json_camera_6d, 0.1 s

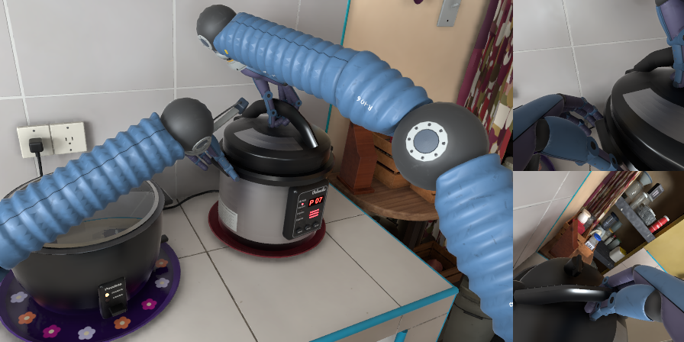R 26 -114 933, 3 88 47, 98 -13 18, 0, tips 8 50 142, 23 49 138, 5 59 141, -7 76 135. L -72 -9 885, 43 56 71, 61 41 -68, 81, tips 13 1 144, 24 -94 143, 7 -96 143, -11 -85 138. Camera 1565, 8 -88 -47
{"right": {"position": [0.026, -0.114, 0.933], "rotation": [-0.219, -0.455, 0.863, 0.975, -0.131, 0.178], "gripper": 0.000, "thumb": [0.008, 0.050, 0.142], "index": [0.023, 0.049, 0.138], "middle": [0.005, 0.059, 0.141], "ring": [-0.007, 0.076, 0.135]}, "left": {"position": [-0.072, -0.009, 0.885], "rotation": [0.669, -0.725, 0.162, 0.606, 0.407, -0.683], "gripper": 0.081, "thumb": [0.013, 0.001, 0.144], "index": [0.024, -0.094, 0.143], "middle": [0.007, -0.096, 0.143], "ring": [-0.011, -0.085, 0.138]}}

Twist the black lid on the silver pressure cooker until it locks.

{"right": {"position": [0.027, -0.115, 0.938], "rotation": [-0.078, -0.521, 0.850, 0.996, -0.012, 0.084], "gripper": 0.000, "thumb": [0.025, 0.089, 0.126], "index": [0.020, 0.038, 0.133], "middle": [0.005, 0.047, 0.136], "ring": [-0.011, 0.066, 0.134]}, "left": {"position": [-0.071, -0.007, 0.886], "rotation": [0.673, -0.723, 0.160, 0.608, 0.417, -0.675], "gripper": 0.065, "thumb": [0.014, -0.040, 0.146], "index": [0.022, -0.064, 0.138], "middle": [0.006, -0.076, 0.139], "ring": [-0.011, -0.086, 0.138]}}
